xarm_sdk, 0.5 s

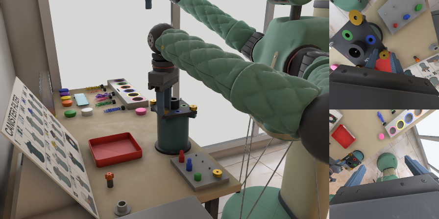R 609 -122 458, 0 0 -100, -9 -100 0, 110. L 592 263 168, 0 0 -100, 54 84 0, 35. Base. Camera 674 1056 481, -10 -92 -37, -99 11 -1
right.set_servo_cartesian([608.7, -122.1, 458.5, -179.8, -0.1, -4.9])
right.set_gripper_position(850)
left.set_servo_cartesian([591.8, 262.5, 168.1, -180.0, 0.1, 147.5])
left.set_gripper_position(267)
base.move(0.0, 0.0, 0.0)

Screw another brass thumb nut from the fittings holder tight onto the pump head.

right.set_servo_cartesian([608.6, -122.3, 458.5, -179.8, -0.1, -4.9])
left.set_servo_cartesian([591.5, 262.7, 168.0, -179.8, 0.0, 204.2])
left.set_gripper_position(245)
base.move(0.0, -0.1, 0.0)
